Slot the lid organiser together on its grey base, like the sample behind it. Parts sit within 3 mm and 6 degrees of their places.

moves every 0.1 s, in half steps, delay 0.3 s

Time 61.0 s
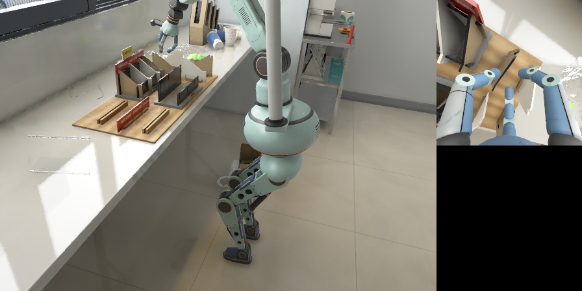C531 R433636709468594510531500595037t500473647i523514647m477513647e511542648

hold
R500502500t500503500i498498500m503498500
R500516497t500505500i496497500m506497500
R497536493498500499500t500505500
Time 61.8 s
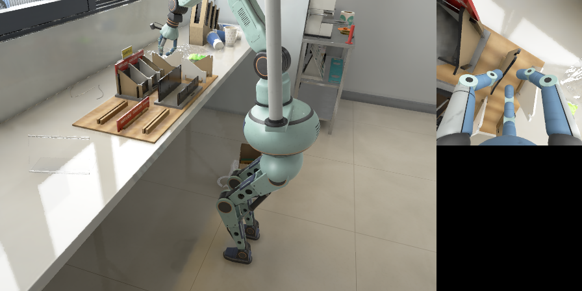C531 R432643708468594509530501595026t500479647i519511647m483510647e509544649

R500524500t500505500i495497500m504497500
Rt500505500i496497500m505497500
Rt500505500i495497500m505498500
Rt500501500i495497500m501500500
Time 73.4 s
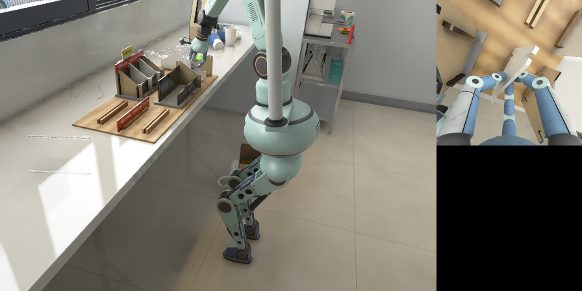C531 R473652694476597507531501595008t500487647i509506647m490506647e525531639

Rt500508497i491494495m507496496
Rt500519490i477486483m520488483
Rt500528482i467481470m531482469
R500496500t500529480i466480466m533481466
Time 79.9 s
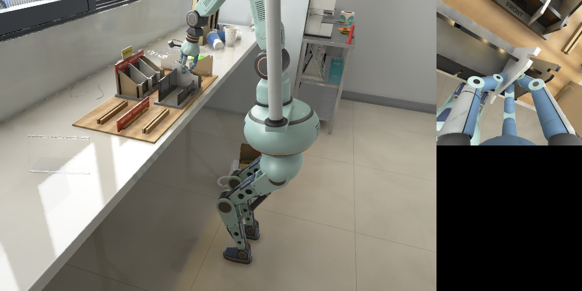C531 R464647660478597506529501596000t500489645i504504645m495503646e532526624

R497516500500500503500
R499514502500500503500
R499510502t500527482
hold
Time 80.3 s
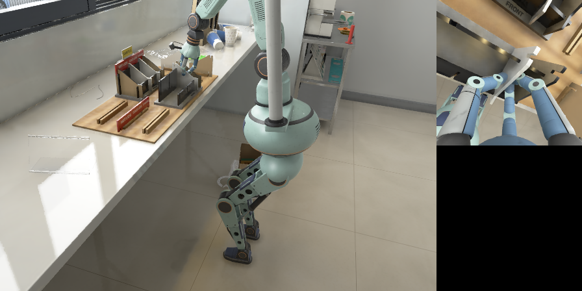C531 R464649660476597506529501596000t500489645i504504645m495504646e530526625

hold
Rt500517490i478487483m521487483
R497508500t500503499i496497498m504498498
Rt500498500i501501500m499501500
Rt500496500i503502500m497502500
Rt500494500i508504500m493504500
Rt500493500i508503500m493503500
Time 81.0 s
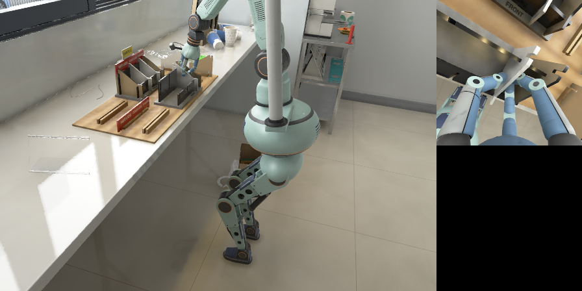C531 R464650661475597506529501596003t500487646i506505646m493505646e530526625

Rt500496501
R502494501t500496501i508504501m493504501
R508476499t500493500i510505500m490505500
R517452497t500494500
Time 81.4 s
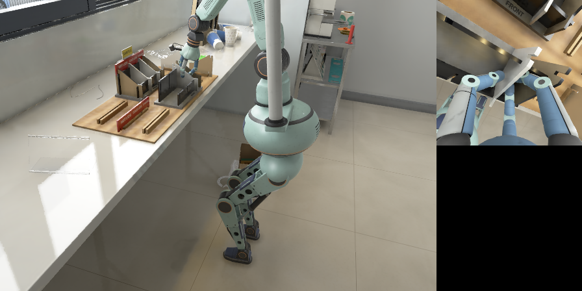C531 R464650661475597506529501596018t500480646i513508646m487508646e530527625

R519430504500496500500
R517422517501488498500
R502444541501468496500
R487474562499448494500
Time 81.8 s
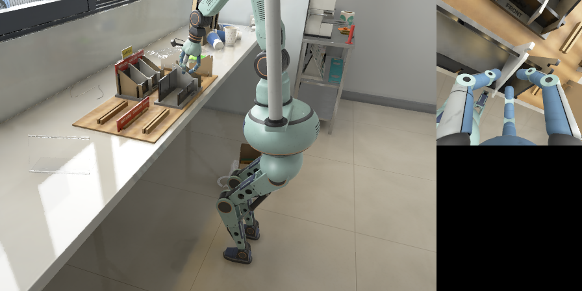C531 R467641661475597506528501596035t500474646i522512646m478512646e537524621

R477492570500430493500
R477496565503418492500
R479498559503414492500
R479498559505412494500
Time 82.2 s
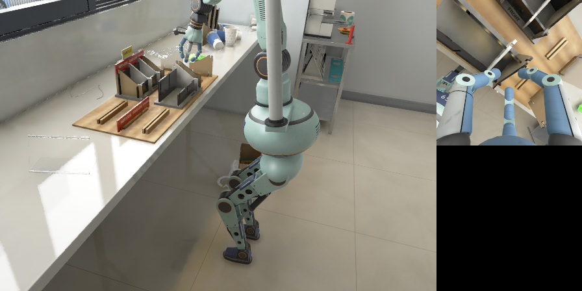C531 R465633672477597497493501600037t500474646i523513646m477513646e534525625

R478500558505412494500
R476502557506412495500
R476502557508412496500
R476502554508414496500
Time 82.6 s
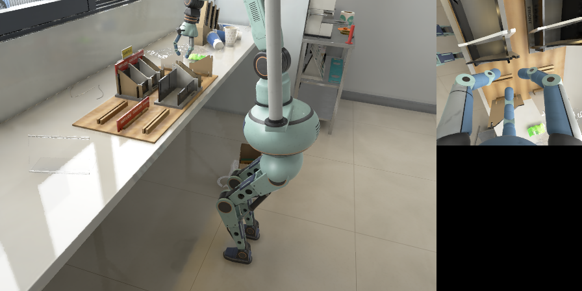C531 R461632684487598488434501575037t500474646i523513646m477513646e524531637

R475502556510412497500
R475502556508412499500
R476502554508412499500
R477502552509412501500
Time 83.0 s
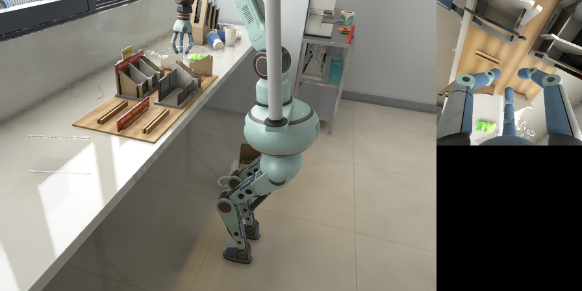C531 R456632696498599488402500519037t500474646i523513646m477513646e514540647

R475502551508412503500
R477504552508414503500
R476504554506412505500
R475504558506414505500
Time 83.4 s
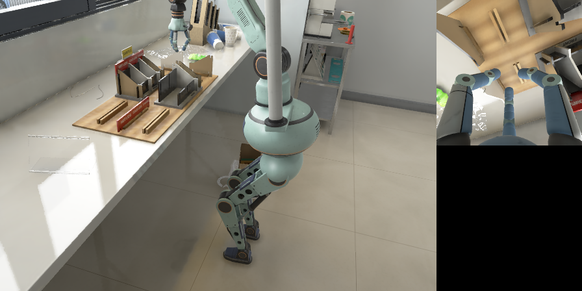C531 R451633708503600494411500455037t500474646i523513646m477513646e508547654

R475506566506426505500
R473510567504438505500
R475514558502462504500
R483516540502486501500
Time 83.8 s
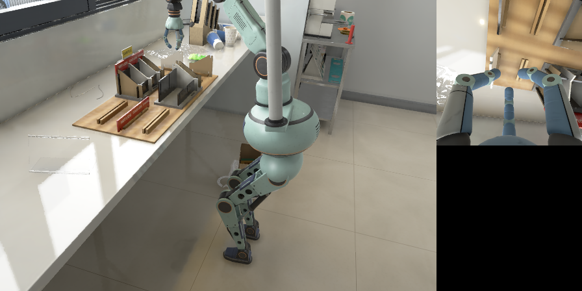C531 R446634721502600499453500412037t500474646i523513646m477513646e504556661

R493510520
R498502506
hold
hold
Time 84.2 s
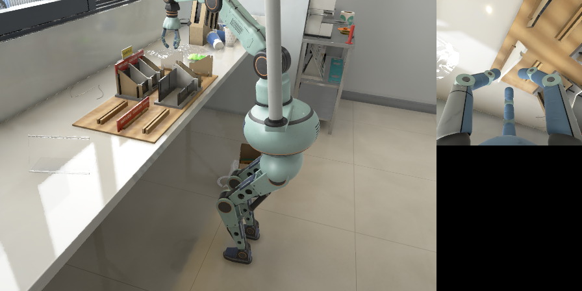C531 R442637730501600500469500405037t500474646i523513646m477513646e501566668

R495522496499500502500t500505500i497498500m504498500
R489544495
R491556496i497498500m504498500
R492554497499498502500t500505500i497498500m504498500
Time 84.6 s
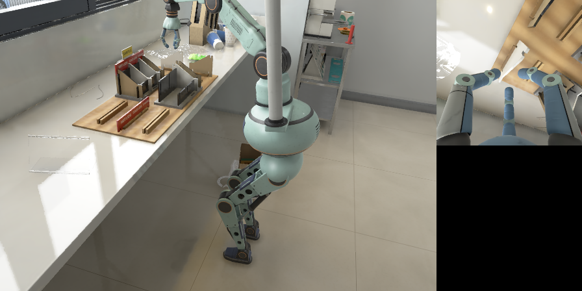C531 R441638730500600500469500405035t500475646i522513646m477513646e500566668

R497546498i497498500m504498500
R500534500t500505500i497498500m504498500
R500518500t500505500i496498500m504498500
Rt500505500m504498500
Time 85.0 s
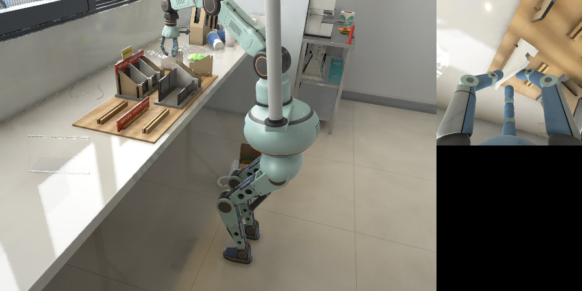C531 R440649729500600499470499405024t500481646i519510646m482510646e499569669

Rt500505500i496498500m504498500
Rt500505500i496498500m504498500
R500500500t500505500m504497500
Rt500499500i496498500m502498500
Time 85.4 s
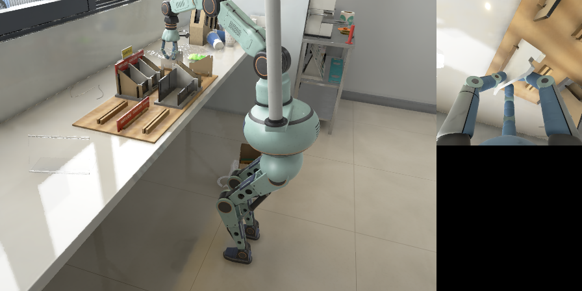C531 R440652729499600499470499405014t500487646i515508646m487508647e498570669

Rt500499499i496497500m500500499
Rt500499499i496497500m499500499
Ri495497500
Ri499499499m500499500
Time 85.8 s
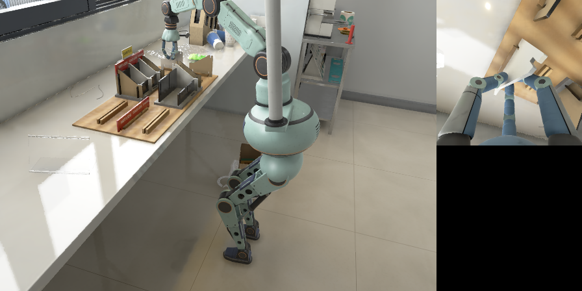C531 R440652729499600499470499405010t500487647i511507647m489507647e498570669

Rt500512494i486492491m514491492
Rt500523486i475484478m527484480
R500496500t500529480i469480470m532481471
R500474500i473481473m528482474
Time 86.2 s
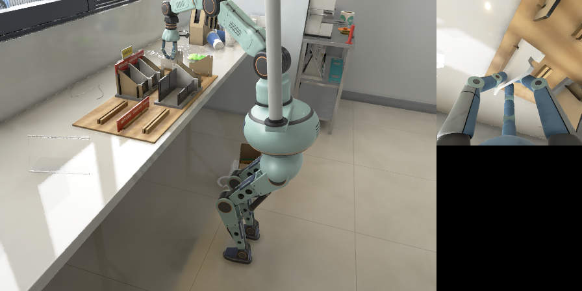C531 R440652729499600499470499405006t500488646i507505646m490506646e498570669

R501446498500502500500i473481474m528483474
R503420490500508500500i472482472
R505406479500518500500
R508412459500542500500t500526482
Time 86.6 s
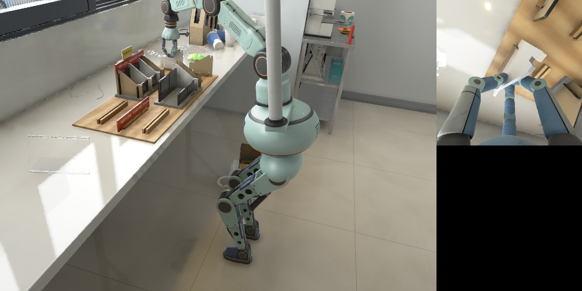C531 R440646729499600499470499405000t500490645i505505644m494505644e499568668

R511424441500566500500
R513442431500580500500
R516456430500588500500
R516468430500590500500
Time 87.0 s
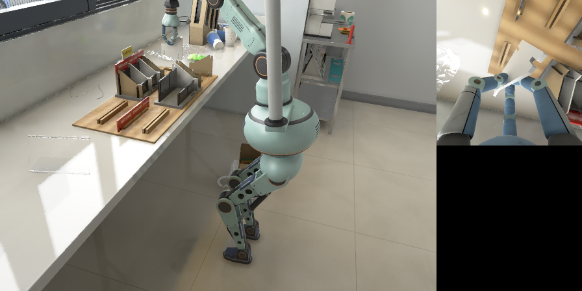C531 R441628721499600500443499418000t500490645i504505644m494505644e503556660

R516474427499590502500
R517478426499588502500
R519480422499590502500
R519482420498590499500
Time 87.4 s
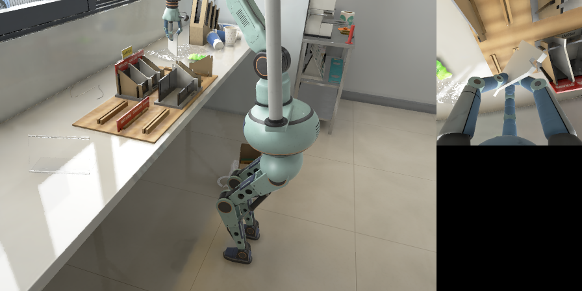C531 R445620706499600502404500471000t500490645i504505644m494505644e510543648

R519484420498588499500
R517486419497588500500
R517488419497588500500
R517488419497588500500
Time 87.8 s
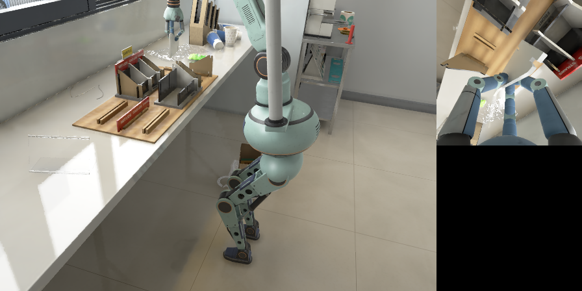C531 R449616688500600503407499537000t500490645i504505644m494505644e517534637

R516488420500588500500
R516488420498588499500
R515490417497588500500
R513494413497584500500
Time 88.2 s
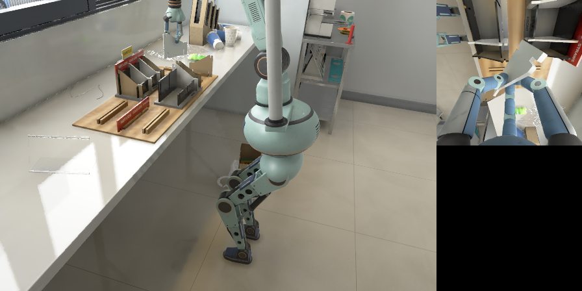C531 R453614671502600502448499586000t500490645i504505644m494505644e525529628

R513498411497580500500
R514508409497564500500
R514518416497544500500
R511526441497524500500
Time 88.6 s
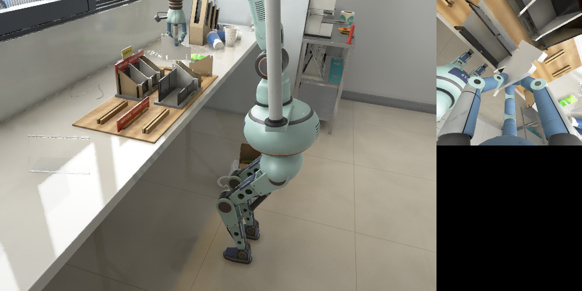C531 R456612652502600500509499600000t500490645i504505644m494505644e532525622

R506532465498510499500
R501522486
R500508497
hold
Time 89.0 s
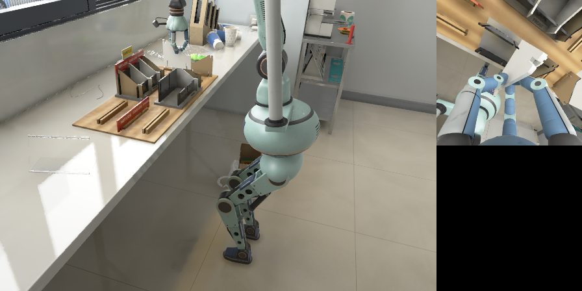C531 R458618638503600499530500595000t500490645i504505644m494505644e535524619

hold
R503508502499498504500
R506518502501498506500
R506520502501498506500
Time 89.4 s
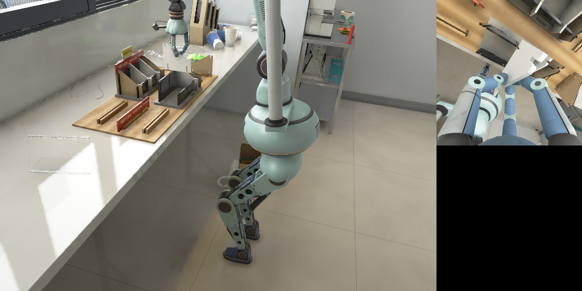C531 R458619638503600499530500595000t500490645i504505644m494505644e535524619

R502518501
R499516502500500497500
R497520500499500492500
R497526500495500484500
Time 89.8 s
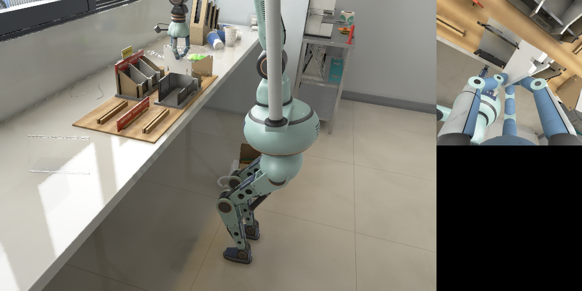C531 R459623638499600499529501596000t500490645i504505644m494505644e536524619

R497534500494500478500
R496538502496500482500
R497538500495500489500
R500524500
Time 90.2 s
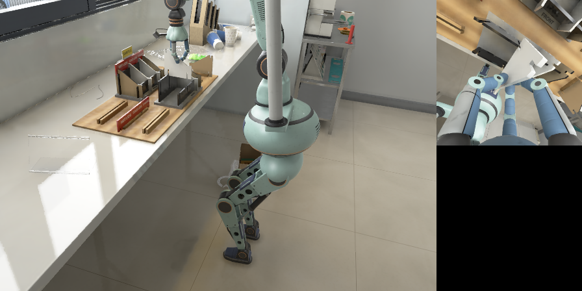C531 R459628639510599496529500596000t500490645i504505644m494505644e527527621

R500508500500500497500
hold
hold
R498504499500502500500
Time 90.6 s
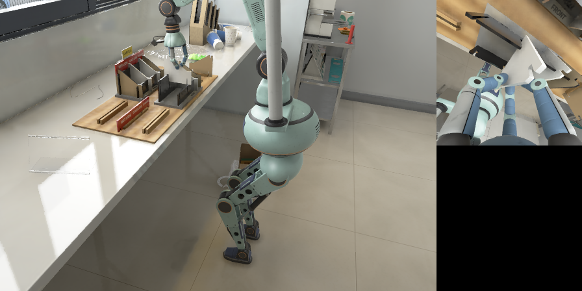C531 R459633639515599495529501596000t500490645i504505644m494505644e522529623

R498510499503502500500
R498516499
R501518498
R503520500502500504500
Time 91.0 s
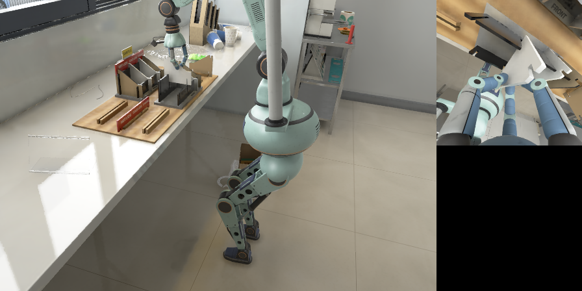C531 R459634638515599495530500596000t500490645i504505644m494505644e522529623

R503522500503500510500
R503520500503500512500
R503518500503500512500
R503512500
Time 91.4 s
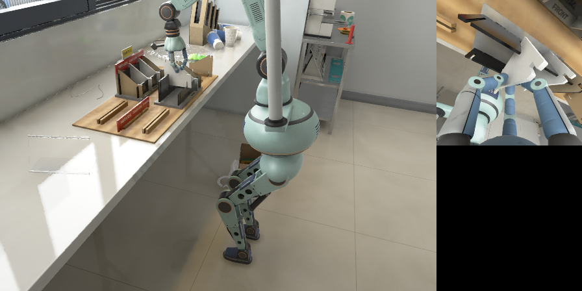C531 R459638638512599497530499596000t500490645i504505644m494505643e522529623

hold
R502504501
hold
hold
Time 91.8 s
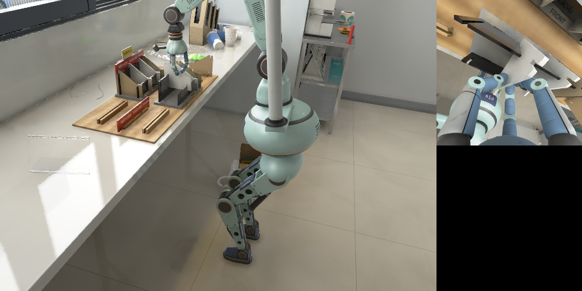C531 R459640638507600498530500595000t500490645i504505644m494505643e524528622

R503506502502496501500
R505508504502492504500
R503506502502492504500
R502506501502496501500
R502508501
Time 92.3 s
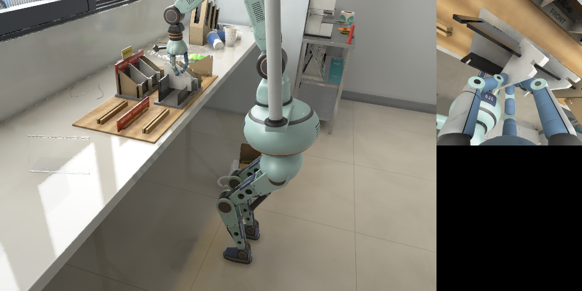C531 R459641638506600499528499596000t500490645i504505644m494505643e524528622

R503510500500502500500
R503512500500504500500
R501514498
R501518498502502501500
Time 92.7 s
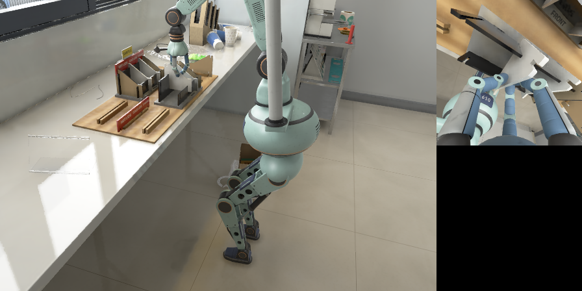C531 R459643639505600500526499597000t500490645i504505644m494505643e524528622

R501522498500502503500i472481473
R500500500500500500500
R504498498
hold
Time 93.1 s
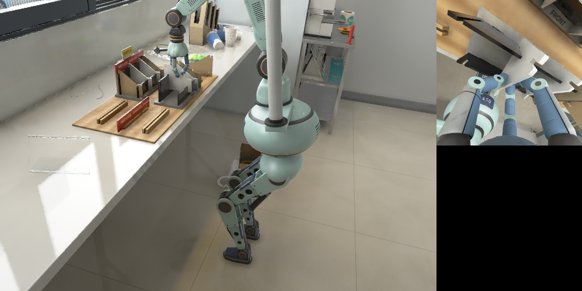C531 R459643639503600500528499596000t500491644i504505644m495505643e524528622

hold
hold
hold
hold
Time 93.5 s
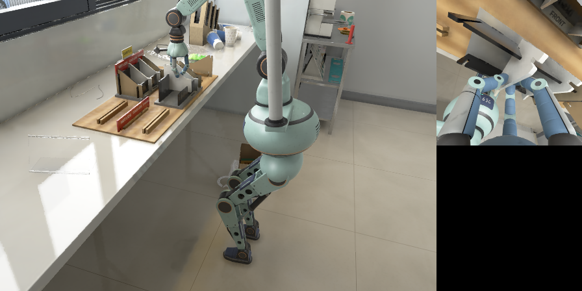C531 R459643638504600500527499596000t500491644i504505644m495505643e524528622

R503500500500504503500
R502498497499510504500
R501498496500510503500
R500498497500508500500
R501500498
R502506501500498500500
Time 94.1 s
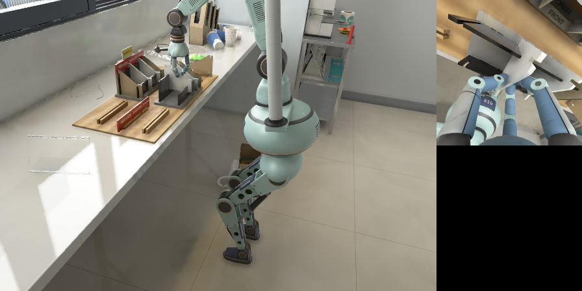C531 R459643638502600500532499595000t500491644i504505644m495506643e525528622

R500508503500494500500
R499508502500494500500
R499510502
R502514501
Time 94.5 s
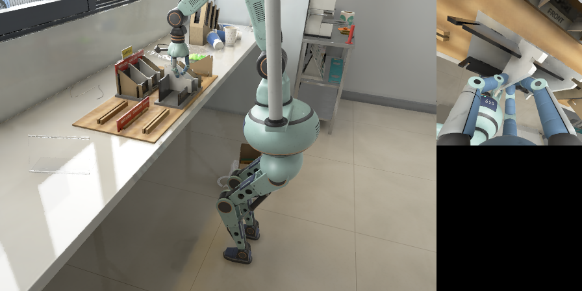C531 R459643638502600500532499595000t500491644i504505644m495505643e525528622

R500514500
R500512500
R500512500500500503500
R502512501
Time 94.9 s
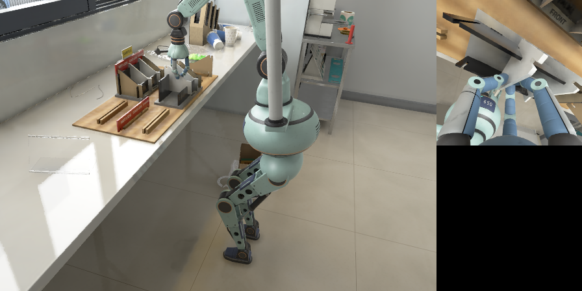C531 R459645638502600500530499595000t500491644i504505644m495505643e524528622

R502512501
R500514500
R501514498
R503512500
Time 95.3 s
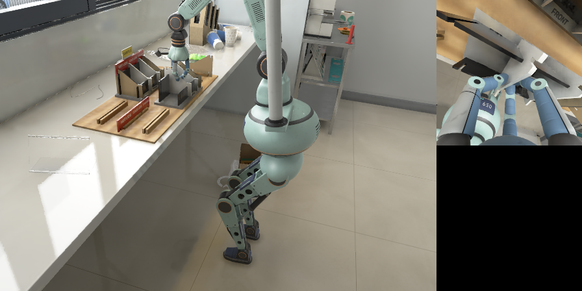C531 R459648638501600500531500595000t500491644i504505644m495505643e523529622

R502510501500500503500
R503510500
hold
hold
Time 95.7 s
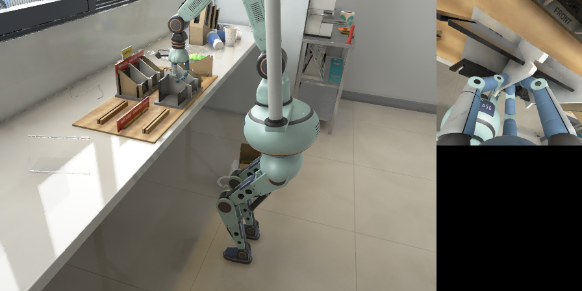C531 R459649638500600501530500595000t500491644i504505644m495505643e522529623

Rt500514492i484489488m515490489
R502508501t500501500i499500500m501500500
Rt500498500i502501500m498501500
Rt500496500i503502500m497502500
R500504500
hold
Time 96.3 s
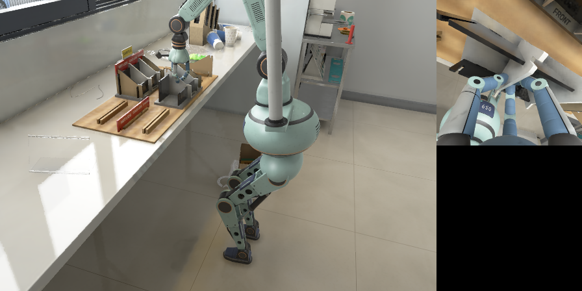C531 R459650638499600501531500595003t500489645i506506645m494506644e522529623

R501496498t500495500i507503500m495502500
R510476497t500490501i513506502m489505502
R521452498500498500500t500489501i513505502m488505502
R531438512500494500500t500492501m490504502
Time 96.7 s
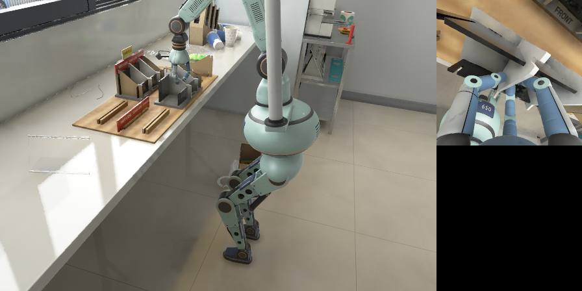C531 R459650638500600501530500595008t500486645i508508644m491508644e522529623

R534438535501484498500t500496501i505501501
R528454560501462498500m497501501
R522474575501440498500
R517488572501428498500
